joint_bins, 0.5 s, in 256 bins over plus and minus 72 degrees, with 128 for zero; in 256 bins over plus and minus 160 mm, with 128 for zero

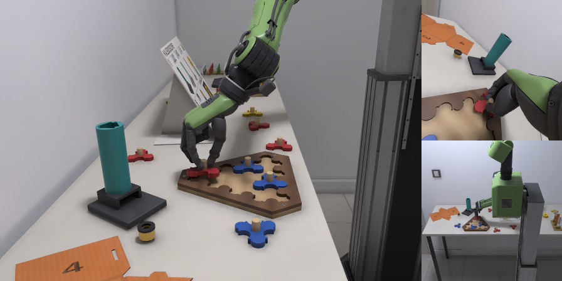R joints -16 41 75 -53 88, 312 -566 49, 1 -4 -100, 27 -96 4, 5, tips 15 36 124, 24 57 126, 6 56 125, -10 42 57. Torso joints 914. Base. Camera 984 -464 344, -93 -12 -35, -11 99 -4

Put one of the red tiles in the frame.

130 126 123 132 125 0 128 128 128 128 127 127 128 128 128 128 129 127 128 128 128 128
